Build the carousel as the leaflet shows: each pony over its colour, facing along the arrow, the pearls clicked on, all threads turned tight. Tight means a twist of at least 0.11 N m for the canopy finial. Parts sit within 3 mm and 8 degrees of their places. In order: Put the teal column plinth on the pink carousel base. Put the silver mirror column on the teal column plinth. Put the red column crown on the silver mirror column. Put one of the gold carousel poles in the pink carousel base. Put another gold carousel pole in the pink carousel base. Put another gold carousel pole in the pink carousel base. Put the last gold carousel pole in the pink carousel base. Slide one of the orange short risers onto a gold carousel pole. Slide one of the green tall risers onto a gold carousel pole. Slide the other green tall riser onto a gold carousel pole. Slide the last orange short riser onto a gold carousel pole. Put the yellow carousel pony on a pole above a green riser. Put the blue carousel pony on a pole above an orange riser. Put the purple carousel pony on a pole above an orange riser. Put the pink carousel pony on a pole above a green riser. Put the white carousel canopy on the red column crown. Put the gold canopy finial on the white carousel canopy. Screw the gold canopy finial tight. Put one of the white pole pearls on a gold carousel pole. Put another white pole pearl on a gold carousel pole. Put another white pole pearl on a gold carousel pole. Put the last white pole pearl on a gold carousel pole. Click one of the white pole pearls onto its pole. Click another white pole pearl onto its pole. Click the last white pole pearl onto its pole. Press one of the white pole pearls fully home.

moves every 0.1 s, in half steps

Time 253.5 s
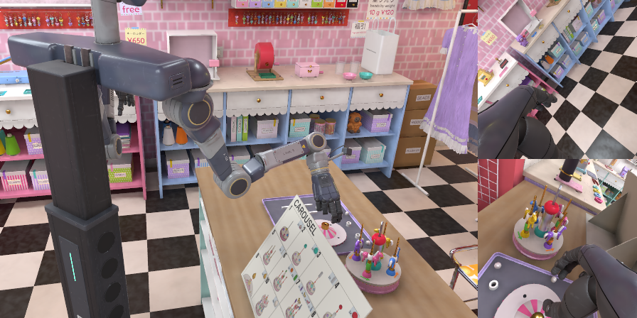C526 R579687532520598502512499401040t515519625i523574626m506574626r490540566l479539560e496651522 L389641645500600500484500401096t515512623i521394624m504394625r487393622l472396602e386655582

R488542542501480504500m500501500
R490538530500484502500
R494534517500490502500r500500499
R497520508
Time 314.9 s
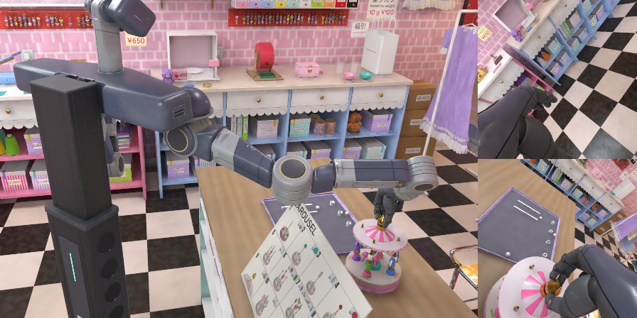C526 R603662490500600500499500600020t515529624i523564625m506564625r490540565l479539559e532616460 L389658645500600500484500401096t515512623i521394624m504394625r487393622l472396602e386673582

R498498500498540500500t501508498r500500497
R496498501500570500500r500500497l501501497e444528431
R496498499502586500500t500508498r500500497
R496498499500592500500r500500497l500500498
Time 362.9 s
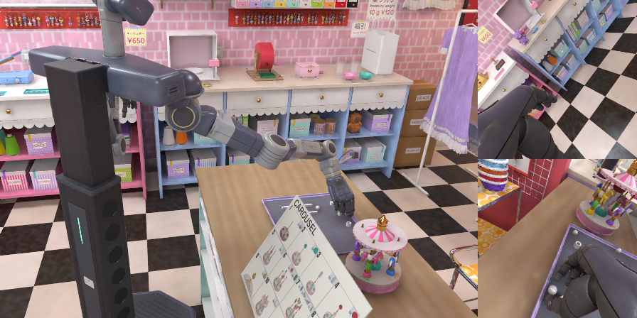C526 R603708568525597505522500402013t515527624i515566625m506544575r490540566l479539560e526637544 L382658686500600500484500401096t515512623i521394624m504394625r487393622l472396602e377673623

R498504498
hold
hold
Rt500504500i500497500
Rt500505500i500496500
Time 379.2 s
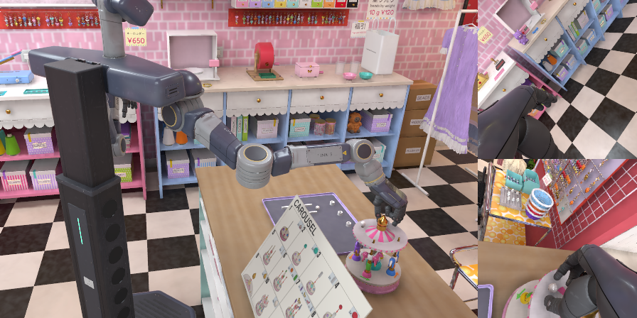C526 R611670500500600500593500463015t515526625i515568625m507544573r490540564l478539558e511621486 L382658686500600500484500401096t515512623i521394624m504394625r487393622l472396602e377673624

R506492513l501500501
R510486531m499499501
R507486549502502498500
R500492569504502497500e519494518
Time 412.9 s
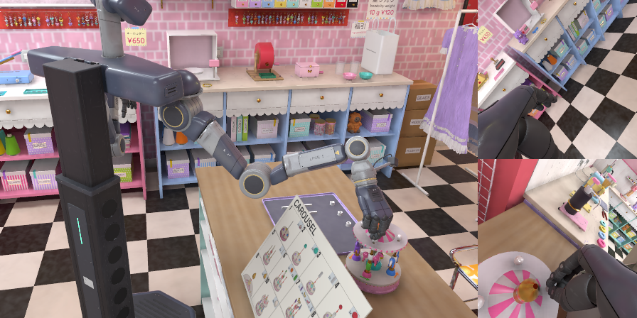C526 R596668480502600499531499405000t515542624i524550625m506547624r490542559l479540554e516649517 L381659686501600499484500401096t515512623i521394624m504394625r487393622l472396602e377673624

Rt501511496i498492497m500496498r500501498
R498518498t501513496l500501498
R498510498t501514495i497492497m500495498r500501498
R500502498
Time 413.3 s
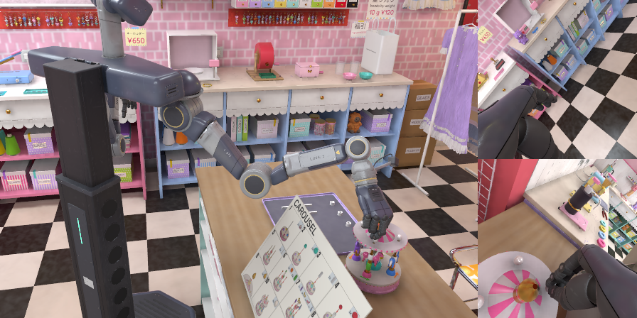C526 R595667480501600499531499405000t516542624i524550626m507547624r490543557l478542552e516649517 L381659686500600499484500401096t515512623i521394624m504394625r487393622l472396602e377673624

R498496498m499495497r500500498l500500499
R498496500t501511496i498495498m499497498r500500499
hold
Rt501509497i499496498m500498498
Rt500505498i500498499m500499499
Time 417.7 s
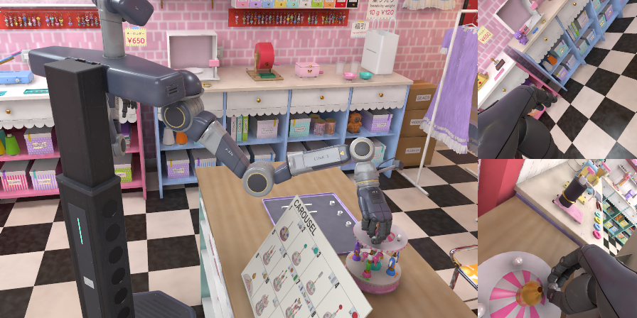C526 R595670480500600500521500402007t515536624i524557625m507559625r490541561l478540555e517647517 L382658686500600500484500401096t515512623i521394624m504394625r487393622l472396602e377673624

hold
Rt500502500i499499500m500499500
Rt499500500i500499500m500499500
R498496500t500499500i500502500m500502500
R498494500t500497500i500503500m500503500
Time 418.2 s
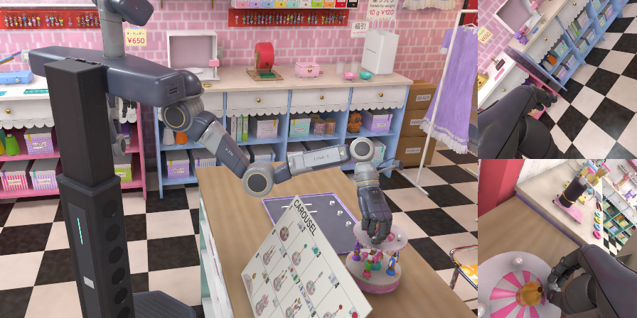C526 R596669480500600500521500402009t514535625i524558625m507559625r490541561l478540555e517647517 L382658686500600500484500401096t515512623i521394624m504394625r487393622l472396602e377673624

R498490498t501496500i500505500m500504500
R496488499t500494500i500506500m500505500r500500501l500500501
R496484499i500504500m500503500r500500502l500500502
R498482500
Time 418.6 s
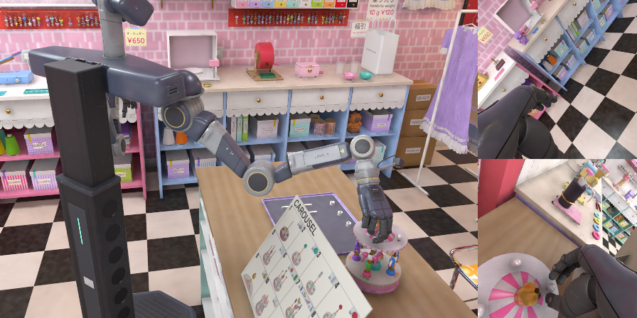C526 R595667480500600500521500402020t515529625i524564625m507565625r490541562l478540556e518646517 L382658686500600500484500401096t515512623i521394624m504394625r487393622l472396602e377673624

R498486500r500500502l500500502
Rr500500502
Rl501500502
Rr500500502
Rt500505500i500495500m500495500r500499502
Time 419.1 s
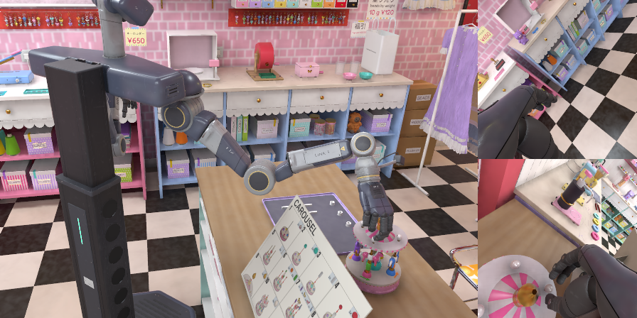C526 R596666480500600500521500402021t515529625i524564625m507565625r490541565l479539559e518645517 L382658686500600500484500401096t515512623i521394624m504394625r487393622l472396602e377673624

Rt500506500
Rt500506500i499494500m500495500
Rt500506500i499494500m500494500
Rt500505500i500494500m500495500
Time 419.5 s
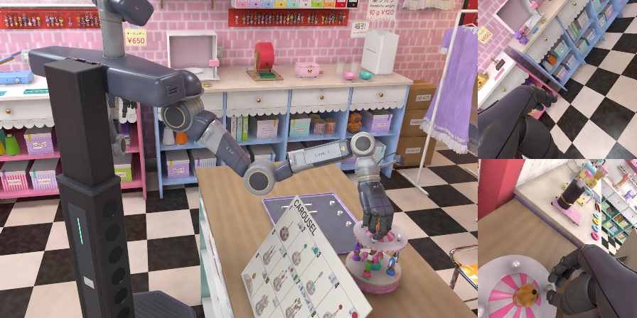C526 R596666480500600500521500402008t515535625i524558626m507559626r490540566l479539559e518645517 L382658686500600500484500401096t515512623i521394624m504394625r487393622l472396602e377673624

Rt500505500i500494500m500494500
Rt500506500i500495500m500494500
Rt500504499i500497499m499498499
Rt501509497i499494498m499496498r500500498l500500499
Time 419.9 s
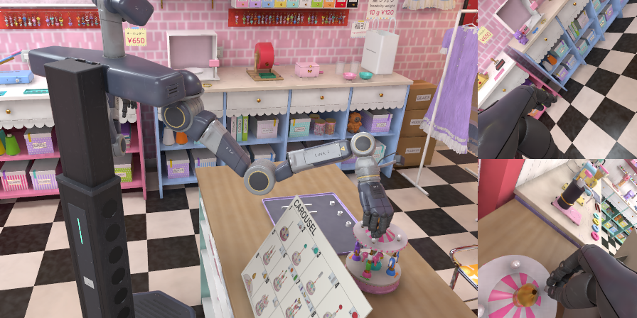C526 R596666480500600500521500402000t515541625i524552626m507552626r490540566l479539559e518645517 L382658686500600500484500401096t515512623i521394624m504394625r487393622l472396602e377673624

Rt501514495i498492497m499493497r500500497l500500497
Ri498493498
Rt501503499i499498499m500498499r500500497l501500497
R498502498m500499499r500500497
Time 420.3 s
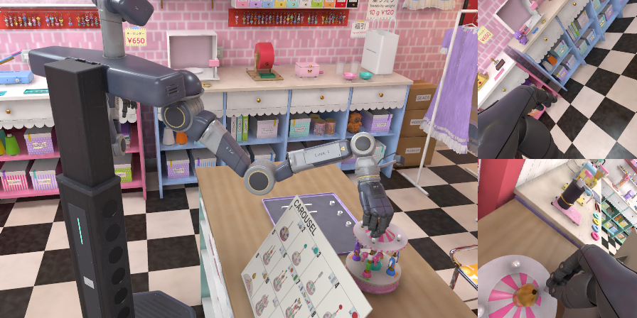C526 R596666480500600500521500402000t515543624i524550625m506551625r491540563l479540556e518645517 L382658686500600500484500401096t515512623i521394624m504394625r487393622l472396602e377673624

R497508496l500501498
R497510496r499501498
R498508498t501504499
R498510500t501507498i499496499m500497499r500501500l500500501
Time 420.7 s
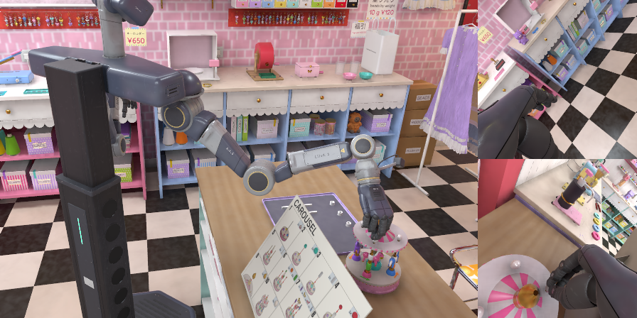C526 R596667480500600500521500402000t515542624i523551625m506551625r490541560l479541554e518646517 L381658686500600500484500401096t515512623i521394624m504394625r487393622l472396602e377673624

R498514500t501512496i499493498m500495498r500501500l501500500
R498518500t501507498i499496499m500497499r500501499
R498524500
R498528500t501507498
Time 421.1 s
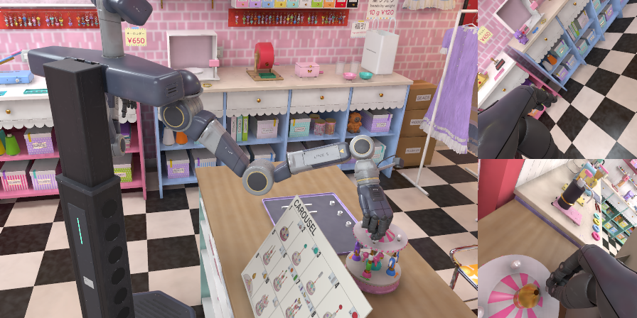C526 R596668480501600499521499402000t515543624i524550626m506550624r490542560l479541554e518646517 L381659686500600499484500401096t515512623i521394624m504394625r487393622l472396602e377673624

R496532501t501509497i498495498m500497499
Rt501510496m500496498
R498528498t501511496i498494497r500500499l500500499
R498522498t501512495i498493497m500495498
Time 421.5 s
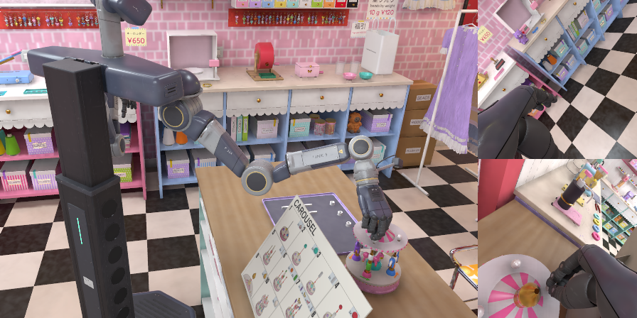C526 R596668480502600499521498402000t515543624i524551626m506550624r490542560l479541554e517647517 L381659686501600499484499401096t515512623i521394624m504394625r487393622l472396602e377673623

R498514498t501513495i498492497r500501498l500501498
R498504498t501514495
R498496500t501515494m499494497r500501498
R498496500l500500499
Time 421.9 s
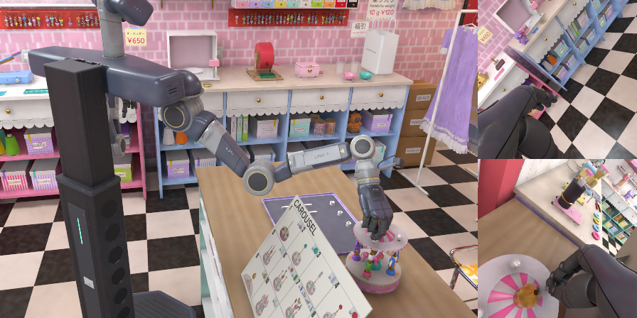C526 R596667480500600500521500402000t515544624i524550626m507550625r490542558l479542552e518646517 L382658686500600500484500401096t515512623i521394624m504394625r487393622l472396602e377673624

Rt501509497i498495498m499496498
R496496499t500505498i499496498m500498499r499500500
Ri499497498l500500501
Ri499497499m500498499r500500501
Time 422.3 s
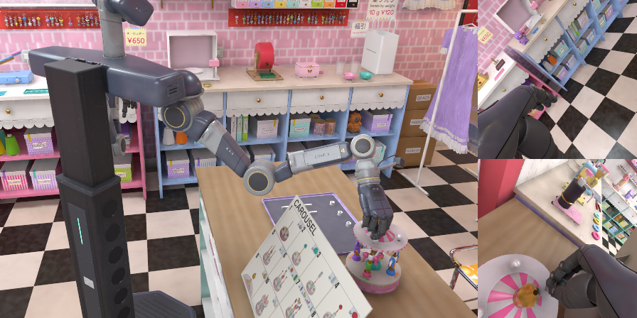C526 R596667480500600500521500402000t515543624i524550625m506550625r490542557l478541552e518646517 L382658686500600500484500401096t515512623i521394624m504394625r487393622l472396602e377673624

R498500500t500501499i499501500m500502500r500500502l501499502
Rt500492500i500508500m500509500r500500504l500499503
R498500500t500486500i500513500m500513500r500499505l501498505
R498502498t500487501i501513501m500512501r500499503l500499503
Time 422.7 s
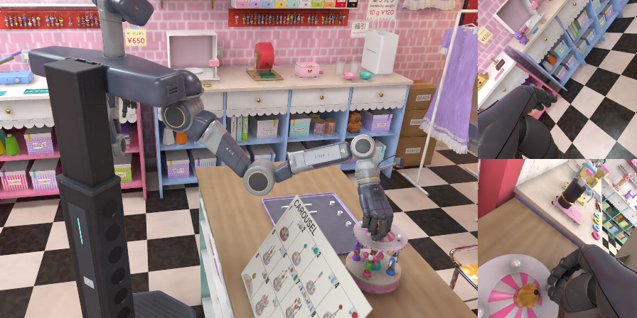C526 R596667480500600500521500402006t515537624i524557625m506558625r490542561l478540555e518646517 L382658686500600500484500401096t515512623i521394624m504394625r487393622l472396602e377673624

Ri500507500r500500502
R496502501r500500502l500500502
R496504501l501499502
R496504501r500500502l500500502
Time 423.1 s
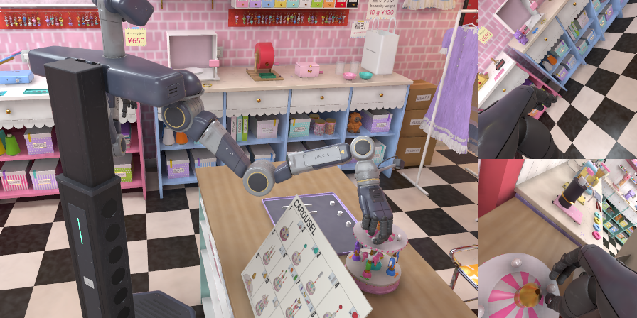C526 R596668480500600500521500402021t515529625i524564625m506565625r490542564l478539558e517646517 L382658686500600500484500401096t515512623i521394624m504394625r487393622l472396602e377673624

R496506501r500499501l500500501
R498506500r500499501
R498504500r500499501
hold
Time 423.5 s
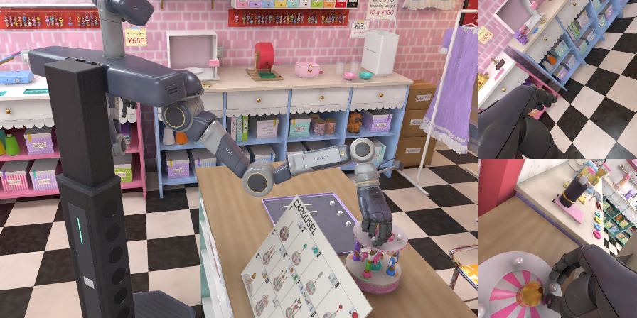C526 R596670480500600500521500402021t515529625i524564625m506565625r490541565l478539559e517647518 L382658686500600500484500401096t515512623i521394624m504394625r487393622l472396602e377673624

hold
hold
Rt500506500i500496500m500495500
hold
Rt500506500i500495500m500494500
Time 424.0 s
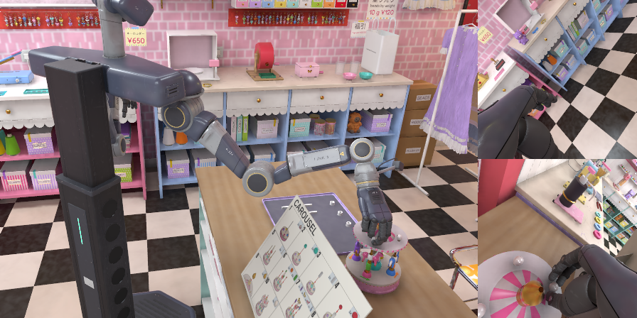C526 R596670480500600500521500402012t515534625i524561625m506561626r490540566l478539559e517647518 L382658686500600500484500401096t515512623i521394624m504394625r487393622l472396602e377673624

Rt500505500i500495500m500494500
Rt500505500i500495500m500494500
Rt500500499i500495500m500499499
Rt500504499i499499500m500498499
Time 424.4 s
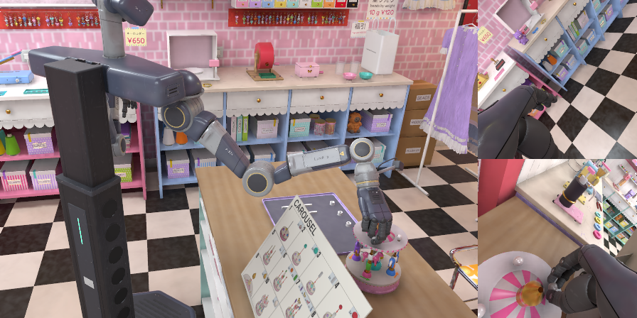C526 R596670480500600500521500402008t515535625i524557626m506558626r490540566l478539559e517647518 L382658686500600500484500401096t515512623i521394624m504394625r487393622l472396602e377673624

Rt500507498i499499499m500496498r500500498l501500499
Rr500500497l501501498
R496496501i500498499l501500497
R498494500r500500497
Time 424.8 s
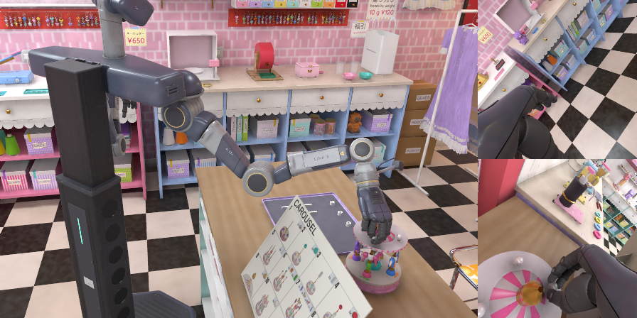C526 R596670480500600500521500402007t515536625i524558625m507557626r490540563l479539557e517647518 L382658686500600500484500401096t515512623i521394624m504394625r487393622l472396602e377673624

R498492498r500501498l500500498
hold
hold
hold
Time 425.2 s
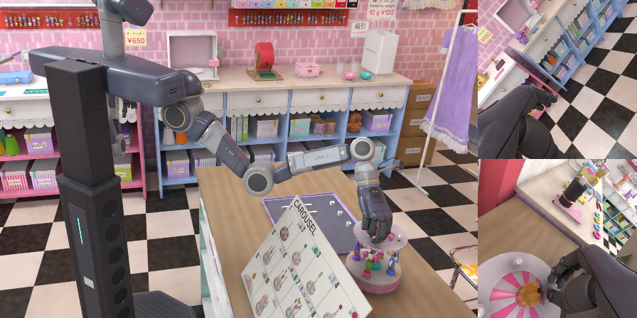C526 R596669480500600500521500402007t515536625i524558625m507557626r490541561l479540555e517647517 L382658686500600500484500401096t515512623i521394624m504394625r487393622l472396602e377673624

R498496500500516498500
R498498500500528500500
R498500500500520500500
hold
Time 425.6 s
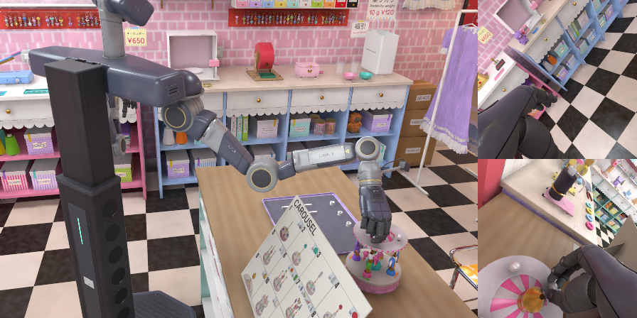C526 R596669480500600500507500400007t515536625i524558625m507557626r490541561l479540555e520644519 L382658686500600500484500401096t515512623i521394624m504394625r487393622l472396602e377673624

R496500499
R496502499
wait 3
R498496500t500503499i499499499m500498499
Rt500499500i500499500m500499500
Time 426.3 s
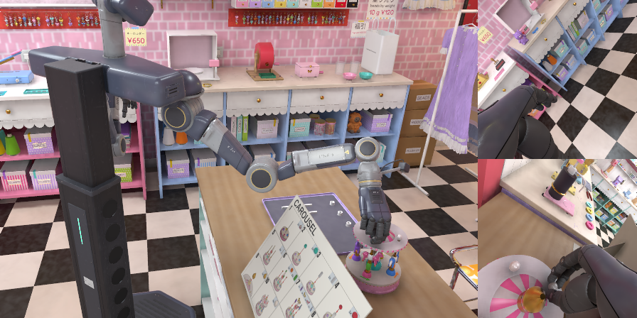C526 R596670480500600500507500400007t515536625i524558625m507557626r490541561l479540555e520644519 L382658686500600500484500401096t515512623i521394624m504394625r487393622l472396602e377673624

Rt500498500i500502500m500502500
R498494498t500497500i500503500m500503500
R498490498t500497500i500505500m500504500
R496486501t500494500i500506500m500507500r500500501l500500501
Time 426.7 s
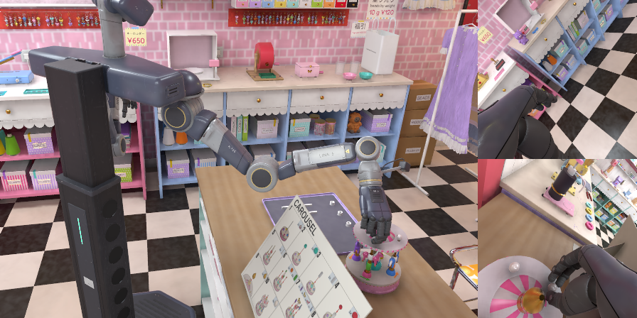C526 R596669480500600500507500400013t515533625i524561625m507560626r490541561l479540555e520644519 L382658686500600500484500401096t515512623i521394624m504394625r487393622l472396602e377673624

R496482501m500505499r500500502l500500502
R498480498t500497499l500499502
Rr500500502l501499502
Rr500500502l500500502
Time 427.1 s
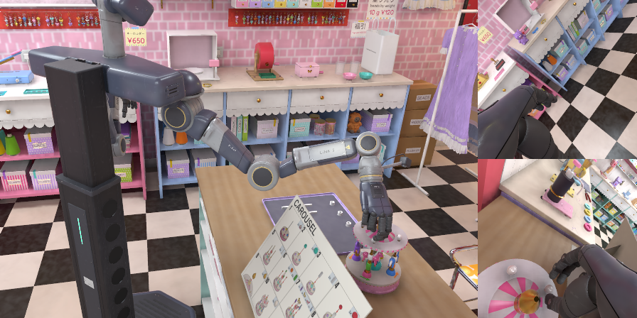C526 R596666480500600500508500400022t515528624i524565625m507565625r490541563l479539558e521642518 L382658686500600500484500401096t515512623i521394624m504394625r487393622l472396602e377673624

Rl500500502
R496498501r500500502
Rr500499501
Rt500503500i500496500m499496500r500499501
Rt500504500i500495500
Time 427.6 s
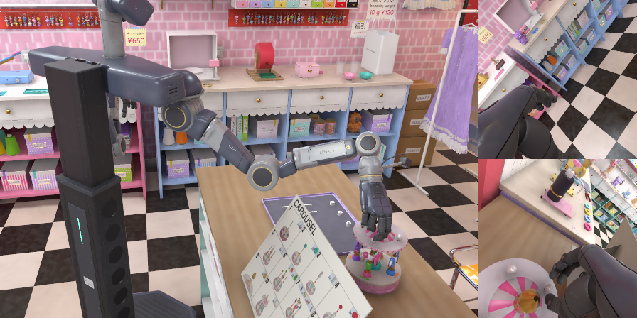C526 R596666480500600500507500400021t515529624i524564625m507565625r490540566l478539560e521643518 L382658686500600500484500401096t515512623i521394624m504394625r487393622l472396602e377673624

Ri500495500m500495500
Rt500503500i500495500m500495500
Rt500503500i500495500m500496500
Rt500503500i499495500m500495500
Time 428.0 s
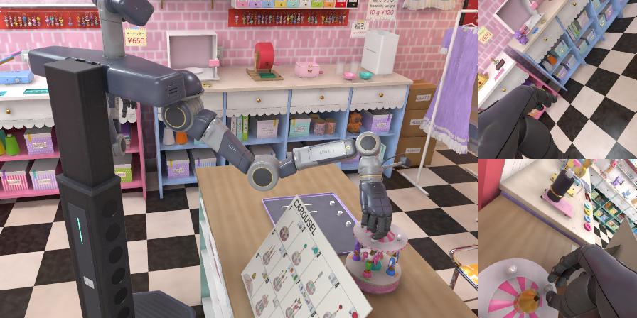C526 R596666480500600500507500400010t515533624i524558626m506558625r490540566l478539560e520643518 L382658686500600500484500401096t515512623i521394624m504394625r487393622l472396602e377673624

Rt500503500i499494500m500495500
Rt500503500i500494500m500495500
Rt500503501m500495500
Rt500503500
